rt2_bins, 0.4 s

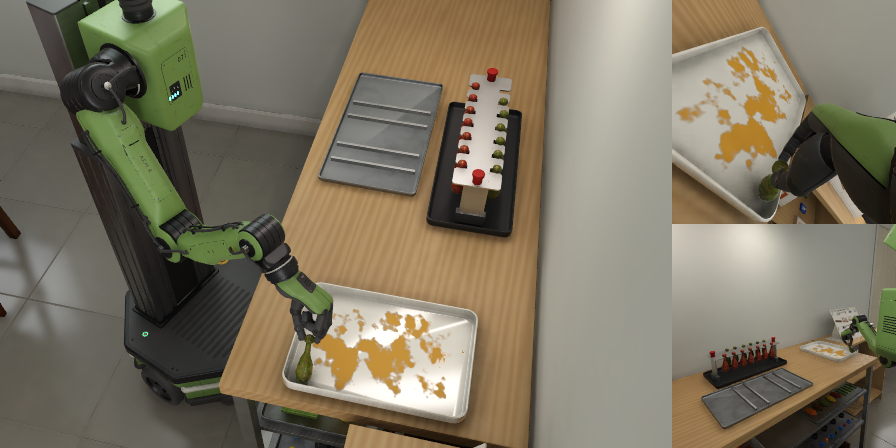R 639 -242 83, 14 -41 -90, 94 34 0, 5, tips 15 33 125, 16 62 125, 6 44 68, -10 41 60. Base. Camera 1097 -797 1200, -39 55 -74, 82 57 -1

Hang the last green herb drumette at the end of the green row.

0 135 112 168 131 128 114 255 128 128 128 128 128 128 128 128 126 128 128 127 128 128 128
